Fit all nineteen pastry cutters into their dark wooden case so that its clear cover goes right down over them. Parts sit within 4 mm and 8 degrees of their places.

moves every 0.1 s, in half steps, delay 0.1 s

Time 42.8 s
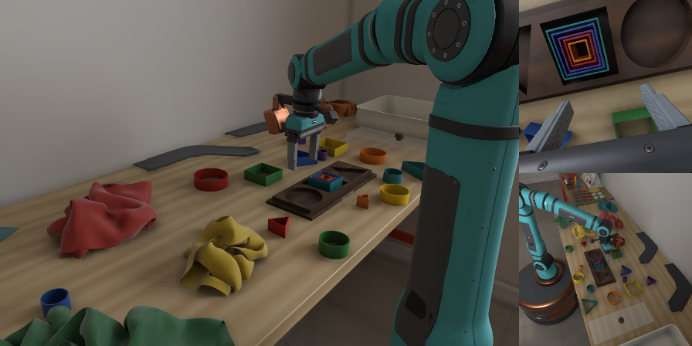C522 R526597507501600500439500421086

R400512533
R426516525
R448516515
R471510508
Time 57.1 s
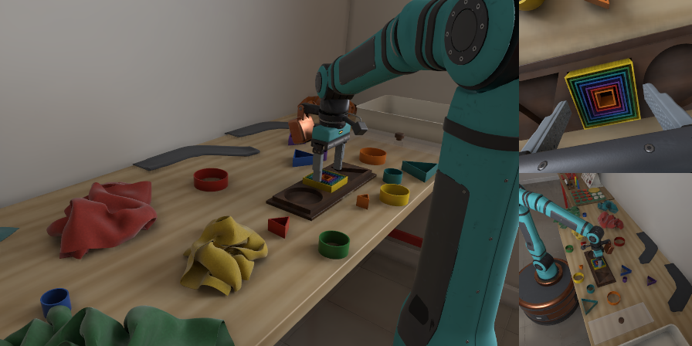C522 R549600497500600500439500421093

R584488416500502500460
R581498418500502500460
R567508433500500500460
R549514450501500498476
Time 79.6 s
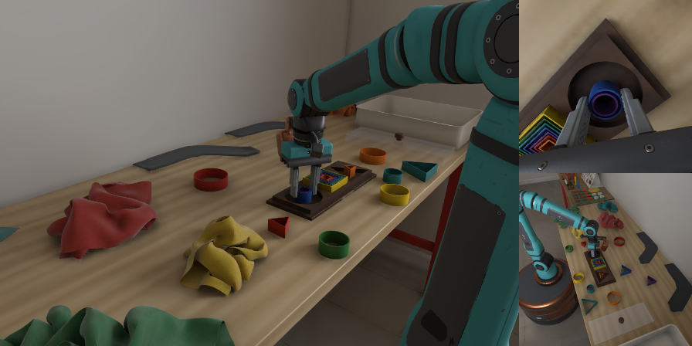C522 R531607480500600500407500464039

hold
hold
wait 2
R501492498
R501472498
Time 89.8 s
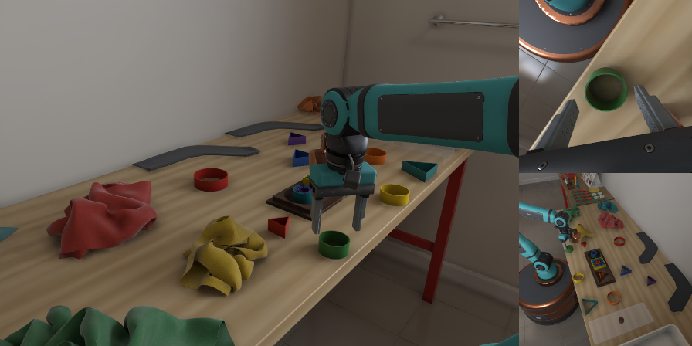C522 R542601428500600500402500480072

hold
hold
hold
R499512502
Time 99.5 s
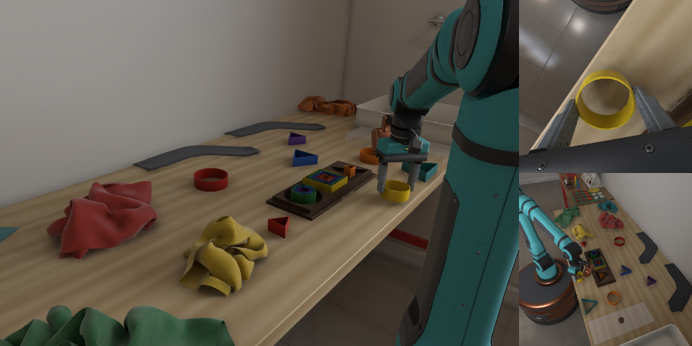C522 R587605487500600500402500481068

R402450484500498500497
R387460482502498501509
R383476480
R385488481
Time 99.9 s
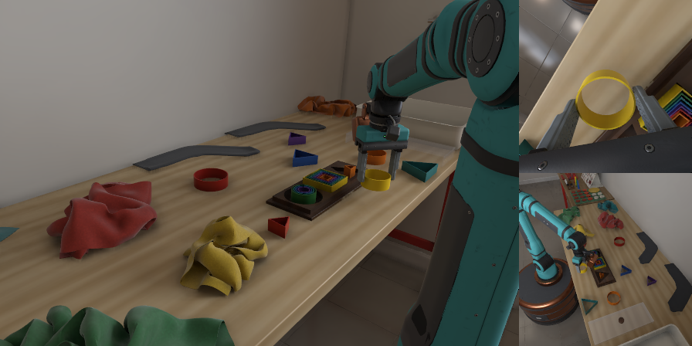C522 R570598485501600500402501480068

R385494481
R383494480
R383496480
R394498482
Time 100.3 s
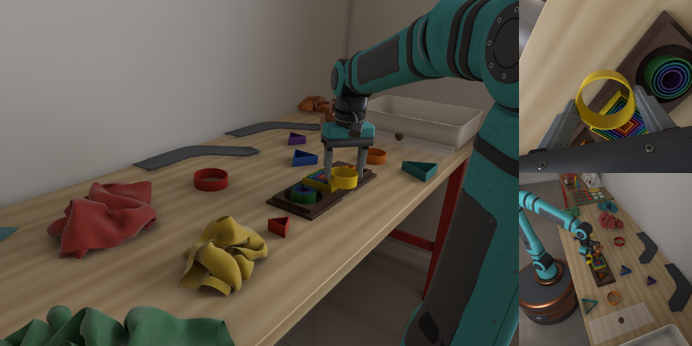C522 R549596482501600500402501480069

R409502484
R432506489
R451510491499502502500
R474508496
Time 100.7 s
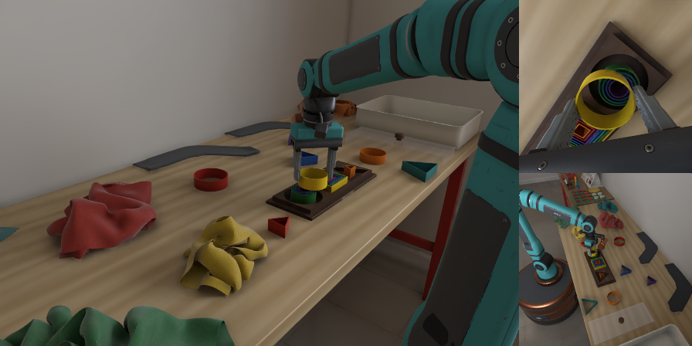C522 R534597480500600500402500480069

hold
R498498499
hold
hold
R501510498
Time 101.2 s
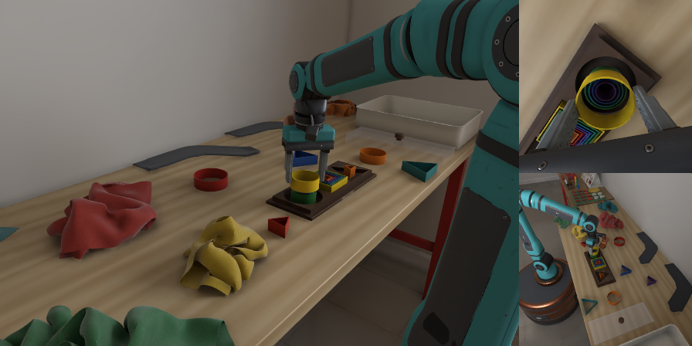C522 R531598479500600500402500481069

R501524498
R501538498
R501542498
R501536498
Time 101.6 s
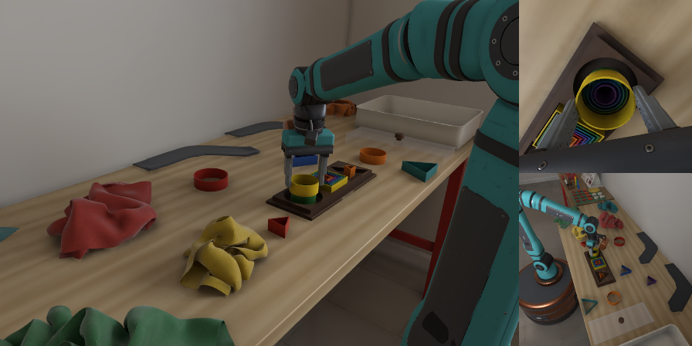C522 R531603479500600500402500481069

R501526498
hold
hold
R502500497
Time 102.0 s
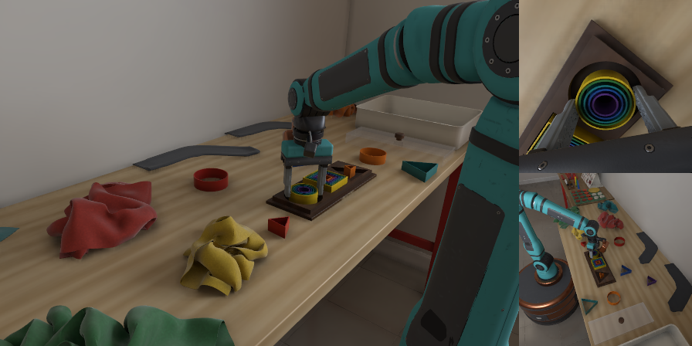C522 R531607480500600500402500481069

hold
hold
R501500498500498500510
hold
hold
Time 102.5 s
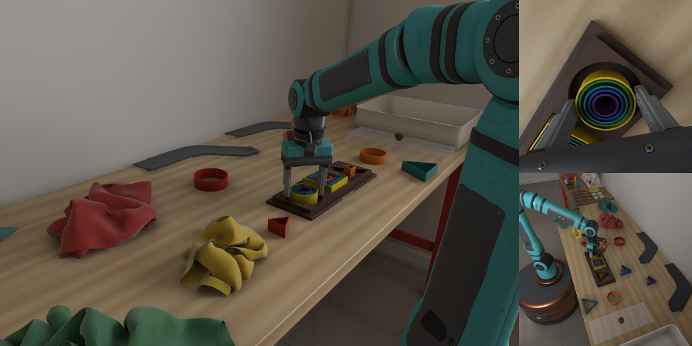C522 R531608480500600500402500480079

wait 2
R501496498
R501482498
R502460497
R509450505
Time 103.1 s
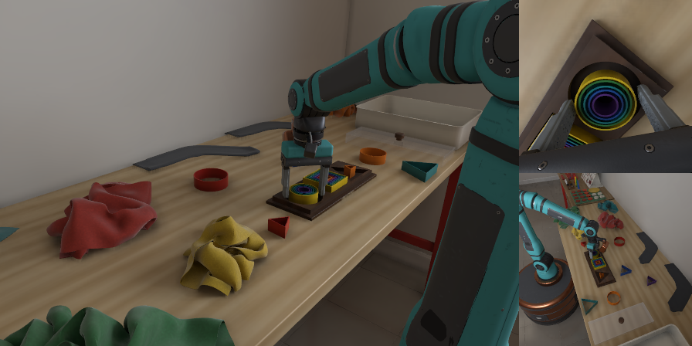C522 R531606480500600500402500480079

R521458522
R540472550
R558480573
R573482592500500500513
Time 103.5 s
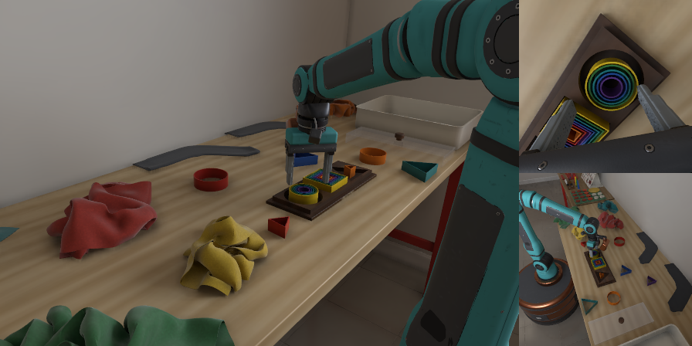C522 R536600485500600500402500480079

R579484597
R580488598
R580490598
R580492598
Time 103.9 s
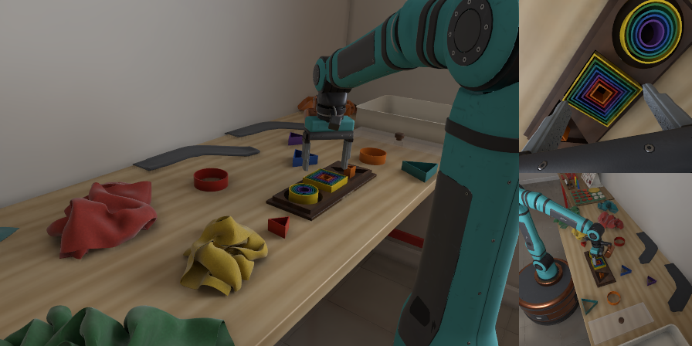C522 R549597502499600499402499480092

R580494598
R580498598
R580498598
R580500598
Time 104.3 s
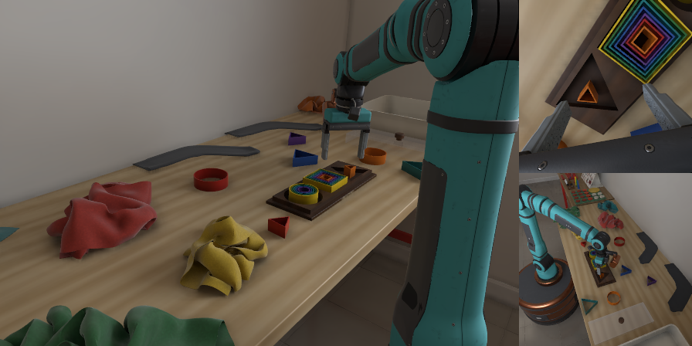C522 R563597520499600499402499480092

R579502600
R579506600
R579508600
R576510594
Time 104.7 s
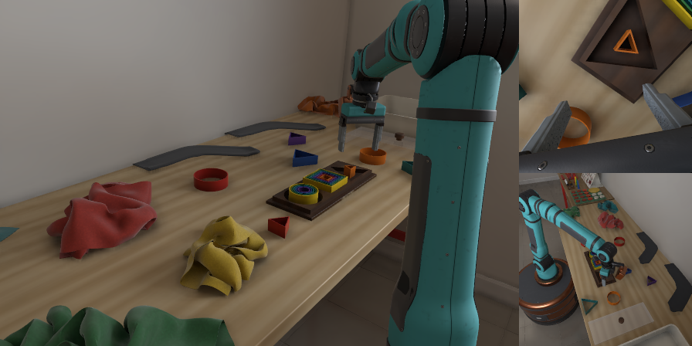C522 R577598538499600499402499480092

R568510581
R556510565
R541510548
R526508530
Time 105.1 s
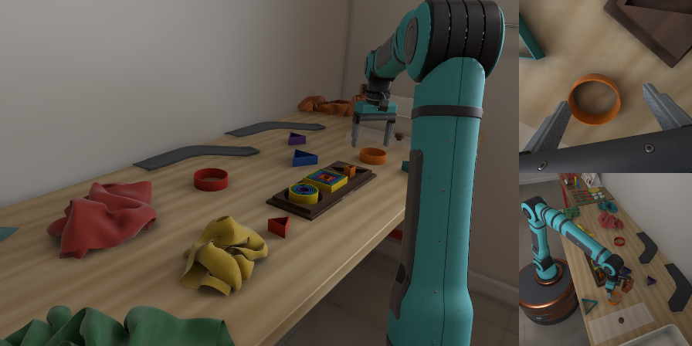C522 R589600553499600499402499480092

hold
hold
hold
R503510499
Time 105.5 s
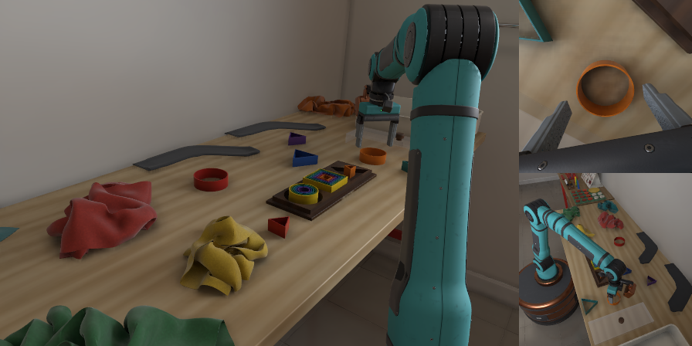C522 R591601556500600500402500480092

R504524500500500500497
R504532500500500500496
R503530499
R501524498500502500497
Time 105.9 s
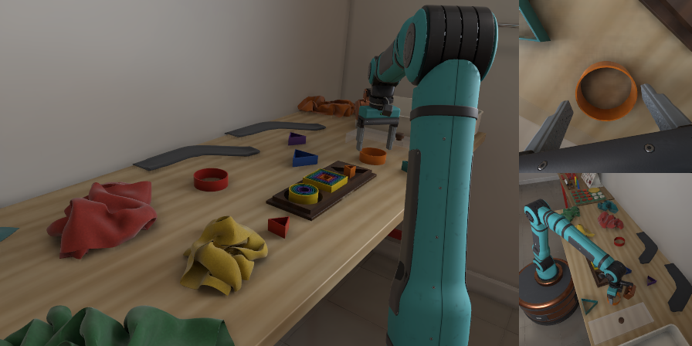C522 R591606556500600500402500480088

R499518497
R499512497500500500497
R501506498
R501502498502500501497
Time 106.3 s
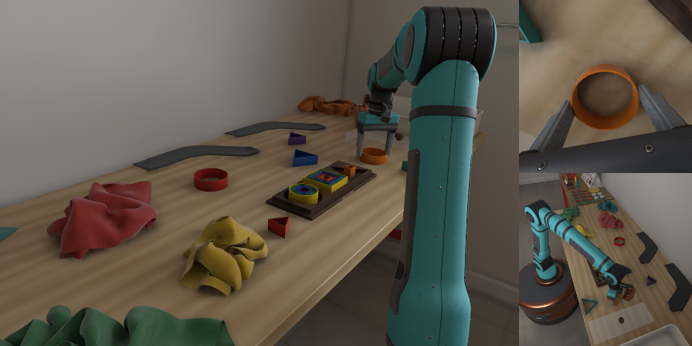C522 R591609556500600499402500480082

hold
R502498497500500500500
R502496497
R501484498
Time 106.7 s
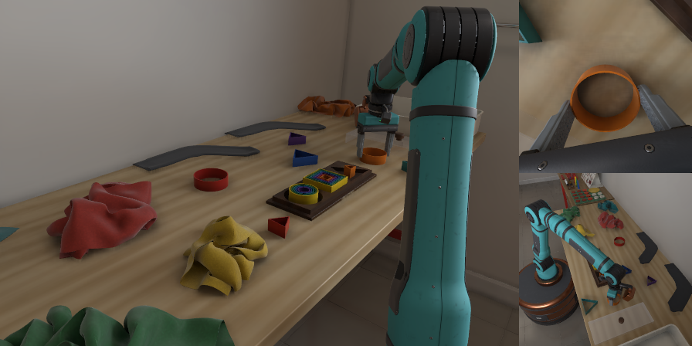C522 R591609556500600500402500480079

R498468496500500500497
R486454480502500501496
R473452460502500501509
R452458433500500500497
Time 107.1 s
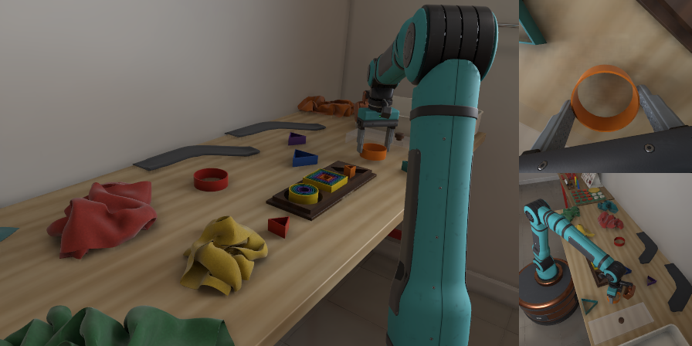C522 R589603553500600500402500480078

R436466414500500500496
R424472402500500500509
R423474396
R423482396
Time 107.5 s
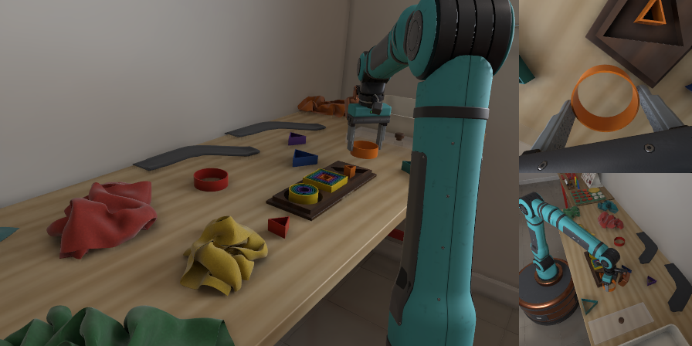C522 R577598537500600500402500480078

R423488396
R422494398
R422494398
R422494398
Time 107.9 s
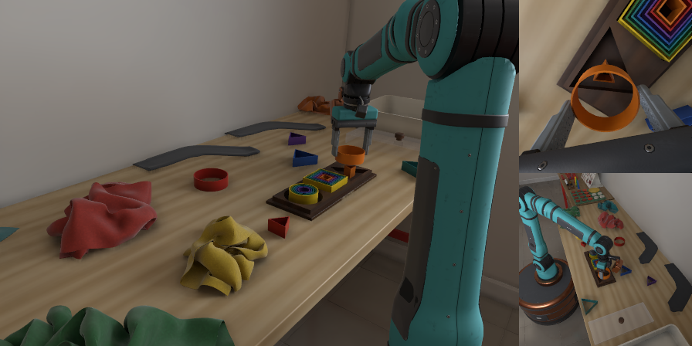C522 R562597519500600500402500480078

R423494396
R423494396
R423494396
R422496398
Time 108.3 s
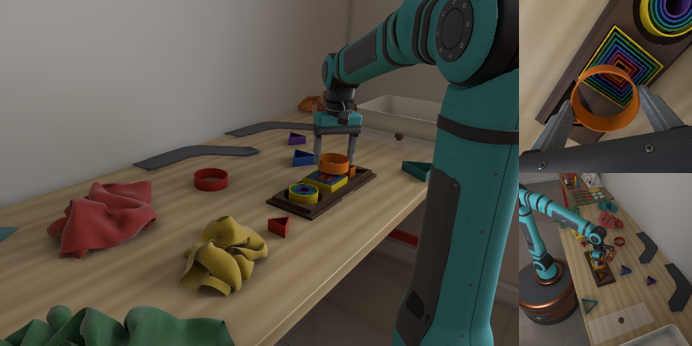C522 R548596501500600500402500480078

R423498399
R430502408
R440504421
R455506440
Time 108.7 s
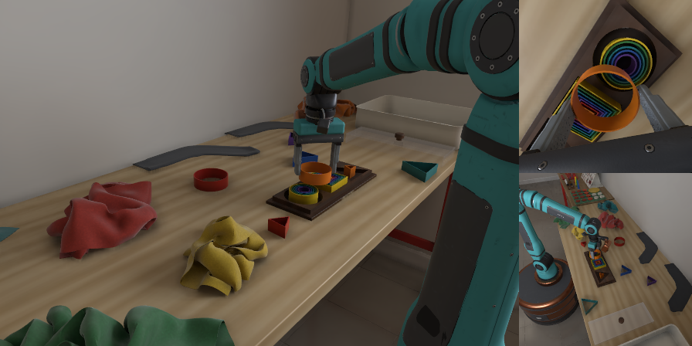C522 R536597485500600500402500480078

R468506457
R482504475
hold
hold
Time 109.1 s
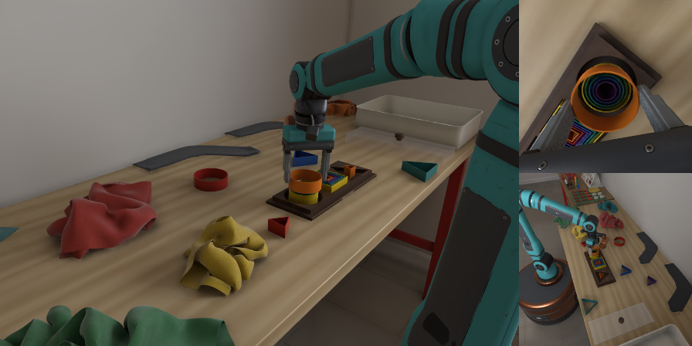C522 R531598479500600500402500480078

hold
R500510500
R500524500
R500538500
R501542498
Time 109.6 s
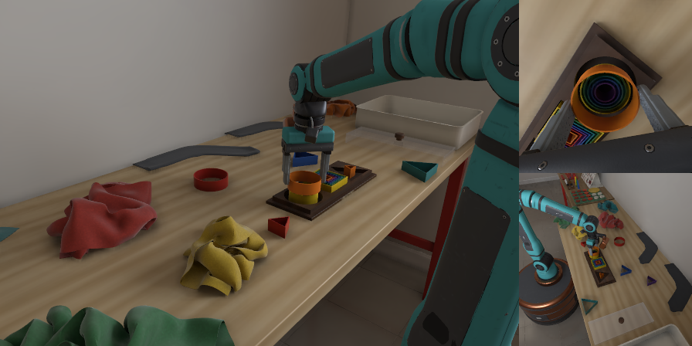C522 R531601480500600500402500480078

R501536498
R501526498
hold
hold
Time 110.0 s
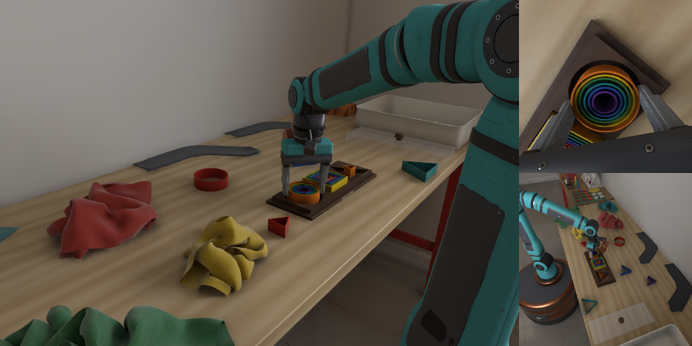C522 R531607480500600500402500480078

R502500497
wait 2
R501500498500500500511
hold
R501498498
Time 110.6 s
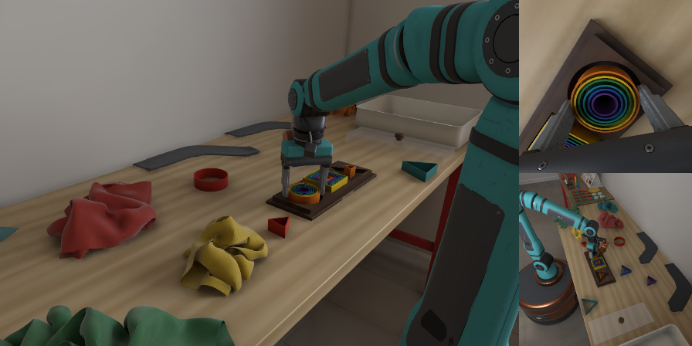C522 R531608480500600500402500480090

hold
hold
hold
R501484498
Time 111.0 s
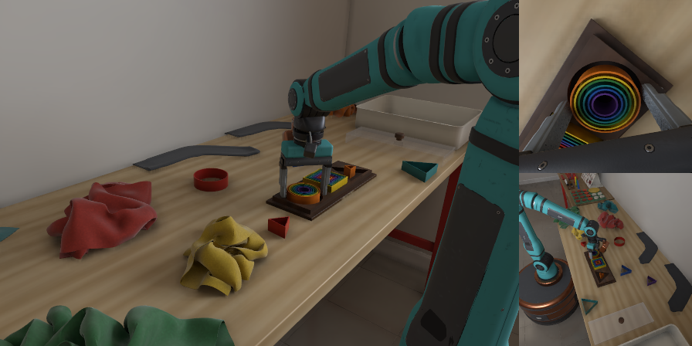C522 R531608480500600500402500480089

R501462498
R490450501
R470454510
R441466520
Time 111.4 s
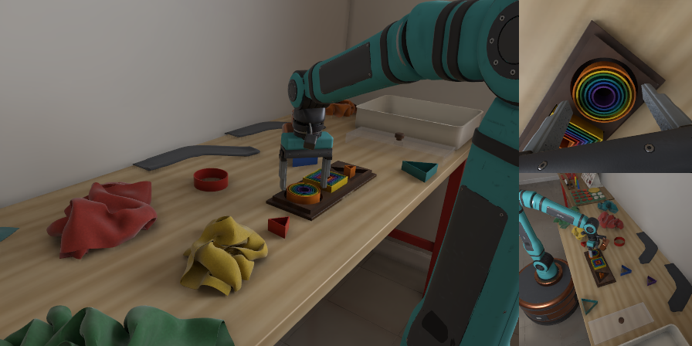C522 R529601480500600500402500480089

R412476533
R392480539500500500513
R384484544
R381490545
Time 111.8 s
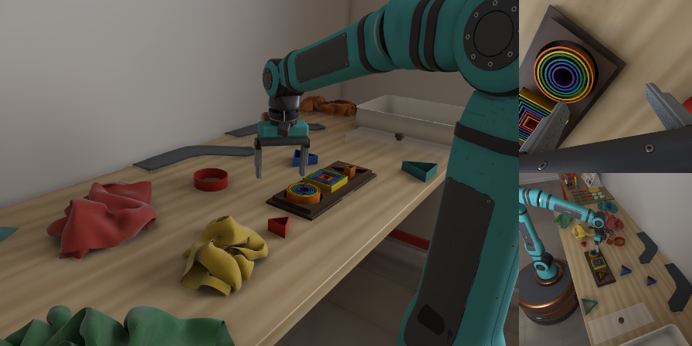C522 R512597487500600500402500480102

R381496545
R382500543
R382504543
R389508540
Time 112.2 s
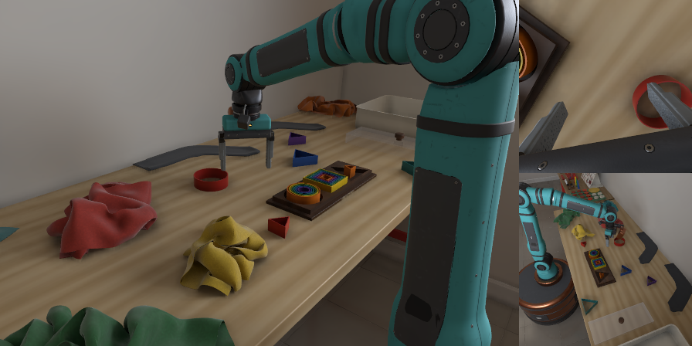C522 R491597495500600500402500480102

R400512537
R421514529
R443516521
R465512511
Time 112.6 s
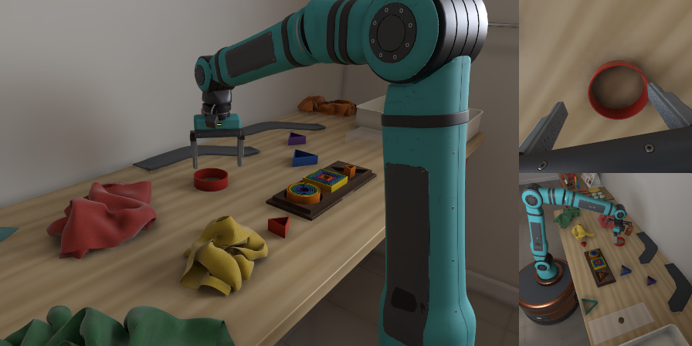C522 R475600501500600500402500480102

R482506506
hold
hold
hold
R501510498
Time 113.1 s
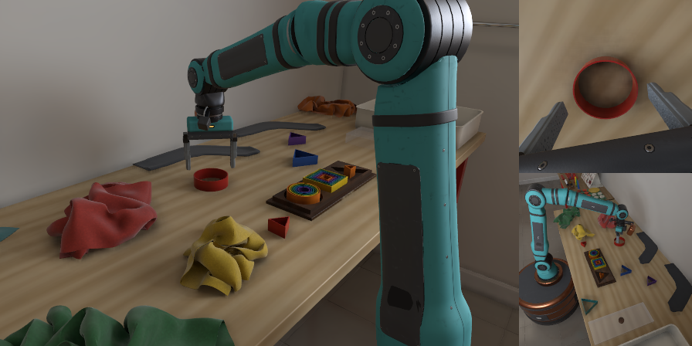C522 R473601502500600500402500480102

R501522498500500500497
R501532498
R502532497
R502526497500500500497
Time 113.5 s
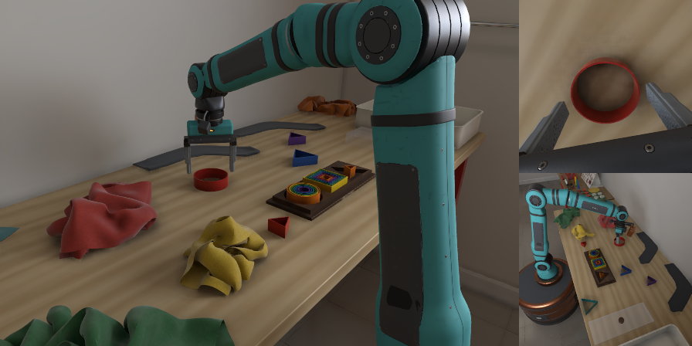C522 R473605502500600500402500480099

R502518497
R501510498500500500497
R501506498
R499502497500500500497
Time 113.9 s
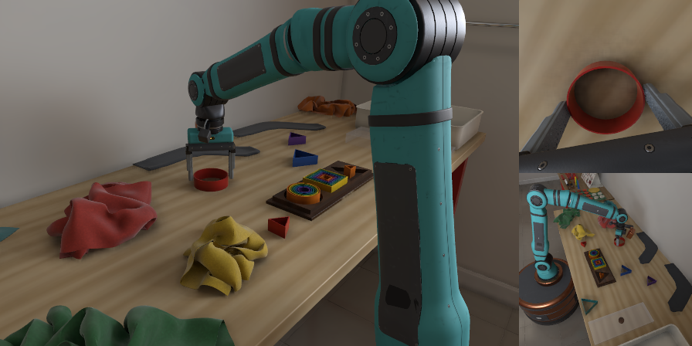C522 R473609502500600500402500480093

hold
R501496498500500500497
R501494498
R501482498
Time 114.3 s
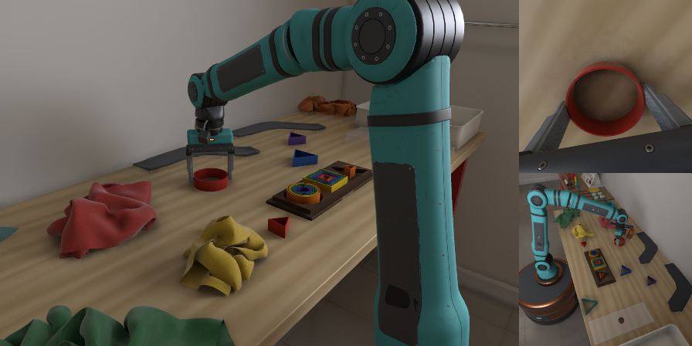C522 R473610502500600500402500480089

R504468498
R522460490
R545460481
R576464467
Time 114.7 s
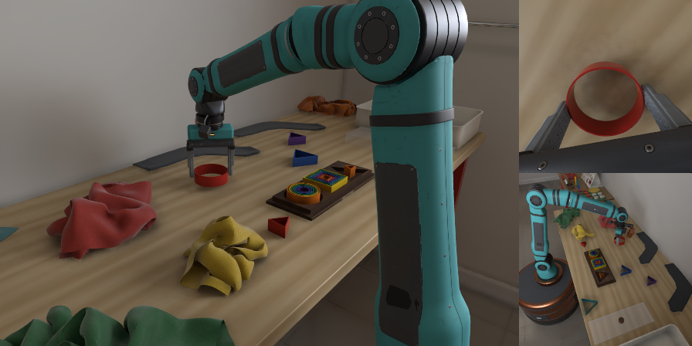C522 R475605502500600500402500480088

R601462458
R615466453
R621470452
R621478452
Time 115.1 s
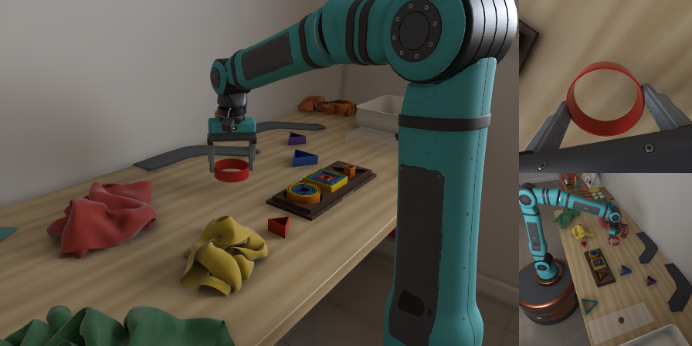C522 R492599495500600500402500480088

R619484451
R619490451
R618494453
R609498456
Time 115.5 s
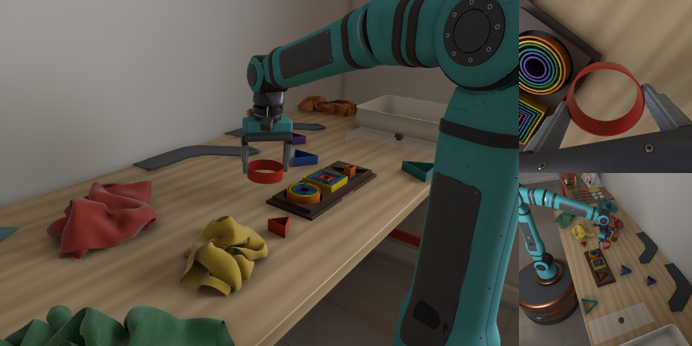C522 R513597486499600500402499480088

R594502461
R572506471
R550508479
R528506489
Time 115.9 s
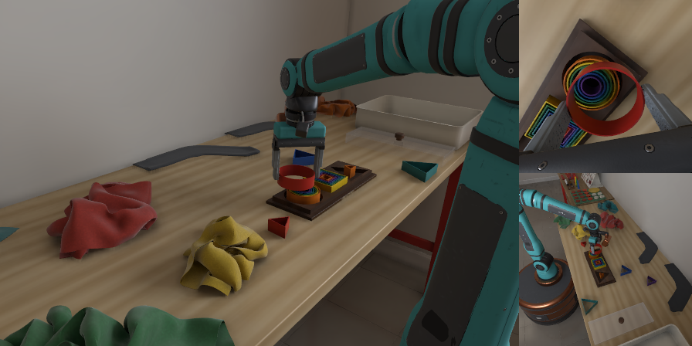C522 R529597480499600500402499480088

hold
hold
hold
R503500499
R504506498
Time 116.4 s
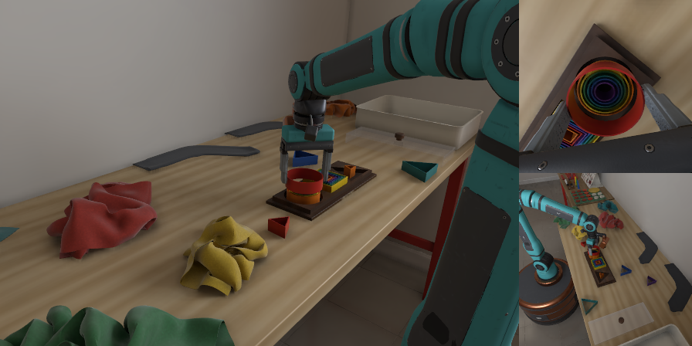C522 R531598479500600500402500480088

R504516498
R503524499
R501534498
R501538498
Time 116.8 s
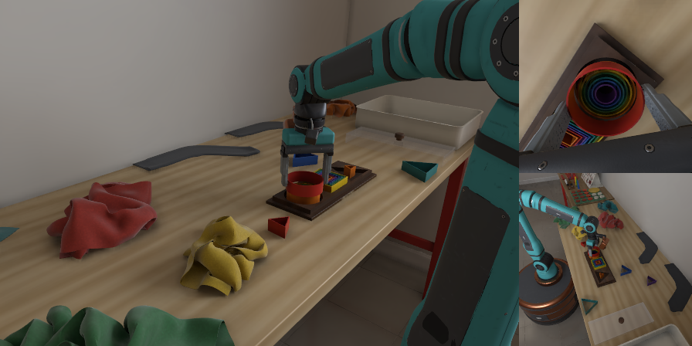C522 R531602480500600500402500480088

R501534498
R501524498
hold
R502504497502500501500
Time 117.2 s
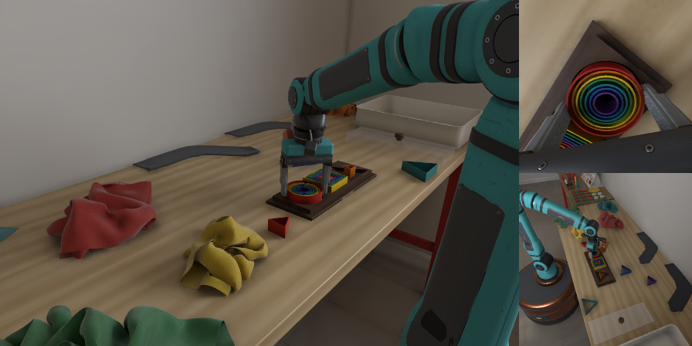C522 R531608480500600499402500480088

hold
hold
R501498498
R501498498500500500511
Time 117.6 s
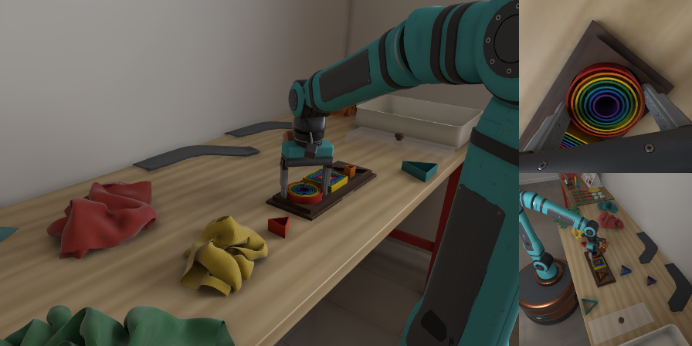C522 R531608479500600500402500480088

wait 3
R501496498
hold
R501492498
R501474498
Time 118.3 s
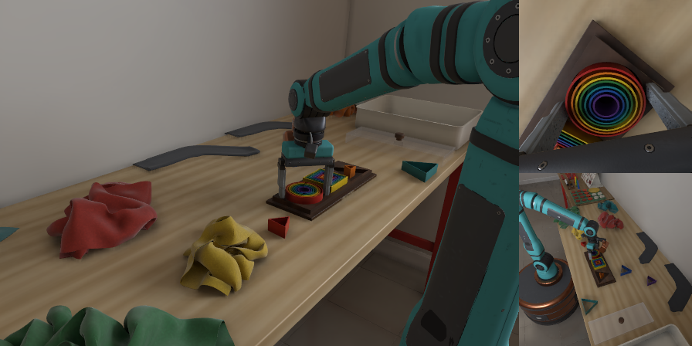C522 R531608479500600500402500480099

R499454495
R492448479500506500500
R482456456500514500500
R468466429500526500500
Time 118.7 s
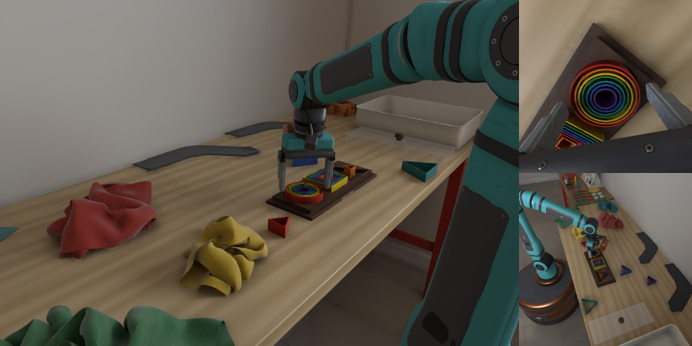C522 R531601478500600500402500482099

R457474406500534500460
R451484393500538500460
R451496388499538502460
R455508397499534502500
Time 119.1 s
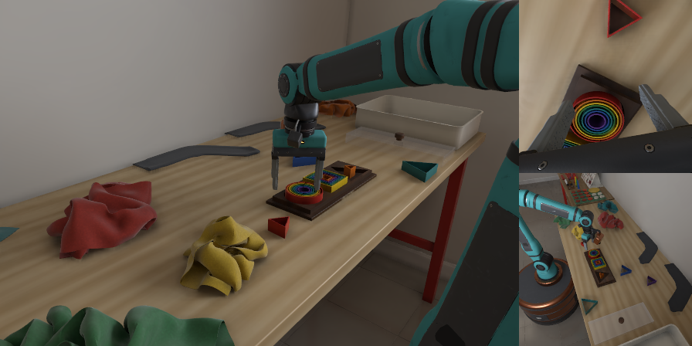C522 R523597462500600500400500502062

R460514412499530502500
R470518435499524502500
R480520452497518501500
R491514473
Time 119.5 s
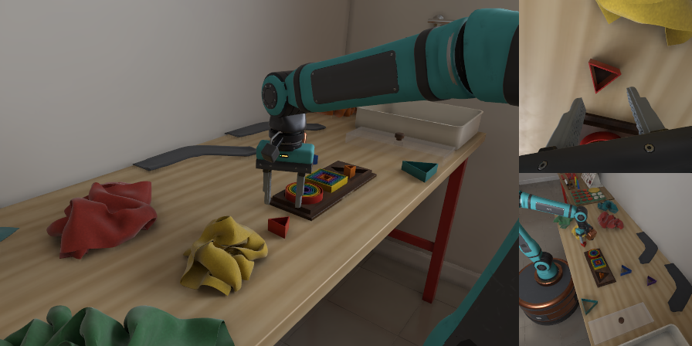C522 R516600447500600501402500520054

hold
hold
hold
hold
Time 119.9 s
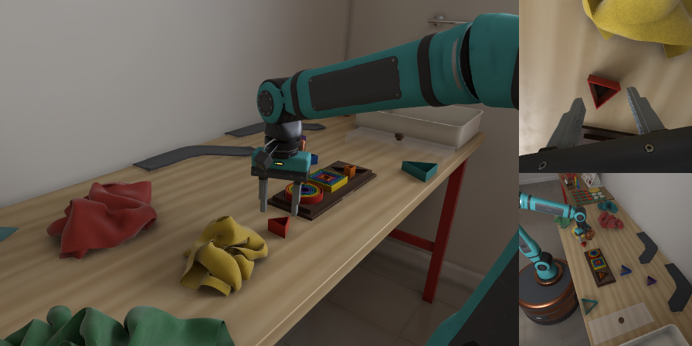C522 R515601445500600499403500523054

hold
R500510500
R498524499502500501497
R498532499
R501532498502500501497
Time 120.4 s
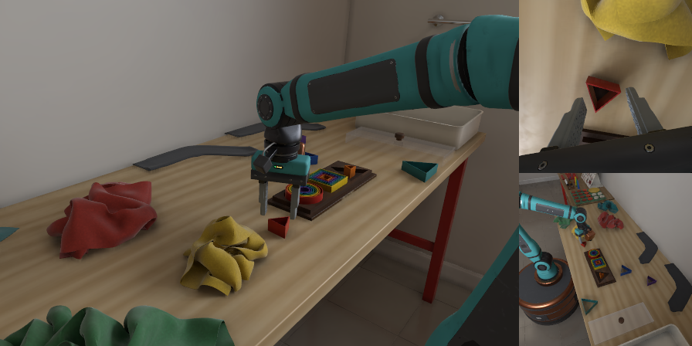C522 R515605445500600500403500523051

R503526499500500500500
R503520499500500500497
R501512498
R501506498500500500497
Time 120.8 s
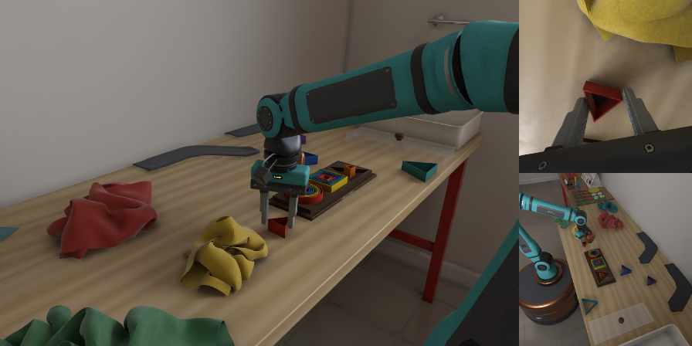C522 R515609445500600500403500523045

hold
R500500500500500500497
hold
R503496499
R503484499
